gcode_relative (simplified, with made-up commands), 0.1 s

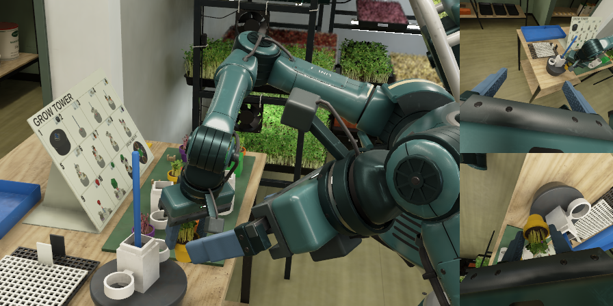R 448 -102 187, 17 -32 -93, 87 50 -1, 49. L 384 271 439, 63 -54 -56, -66 -75 0, 110. Base. Camera 424 759 737, -5 -91 -41, -100 3 4

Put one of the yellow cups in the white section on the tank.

T1 G91 G1 X8.3 Y13.5 Z4.3 A0.1 B-0.1 C-3.8 S47.6
